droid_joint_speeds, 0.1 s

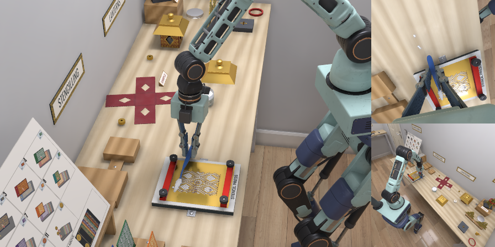R joints 4 40 15 100 -10 39 -48, 546 85 51, 4 7 -100, -89 45 0, 14. Torso joints 357. Base. Camera 739 1319 1157, -11 -77 -63, -99 17 -3

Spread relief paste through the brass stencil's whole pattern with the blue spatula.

[-0.16, 0.04, -0.11, -0.08, -0.14, 0.09, 0.10, 0.95, 0.000, 0.000, 0.000, 0.00]
